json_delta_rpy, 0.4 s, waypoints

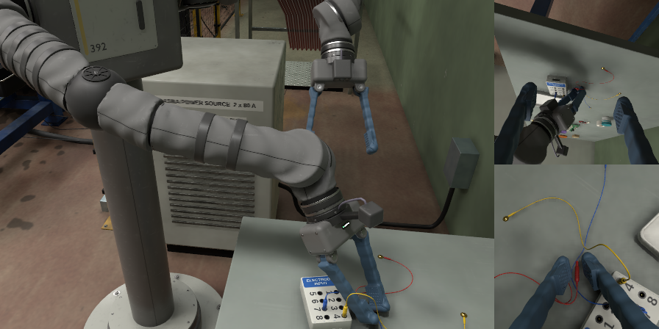R 798 62 18, 60 8 -79, 13 -99 0, 15. L 584 202 157, 51 -40 -76, 63 78 1, 101. Camera 1034 -351 553, -68 51 -53, 60 80 -1

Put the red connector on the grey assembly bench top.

{"right": {"grip": 0.01}, "left": {"position": {"x": 0.0, "y": 0.0, "z": -0.1}}}
